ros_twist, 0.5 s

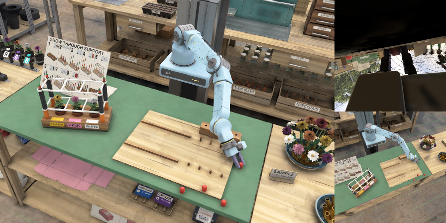R 693 521 18, 37 66 -65, -86 50 1, 21. Base. Camera 1703 525 1064, -73 -27 -63, -39 92 5

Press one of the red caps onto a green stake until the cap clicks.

twist: {linear: {x: -0.002, y: 0.001, z: 0.056}, angular: {x: 0.00, y: 0.00, z: 0.00}}
gripper: {position: 0.000}
cmd_vel: {linear: {x: 0.000, y: 0.000}, angular: {z: 0.000}}
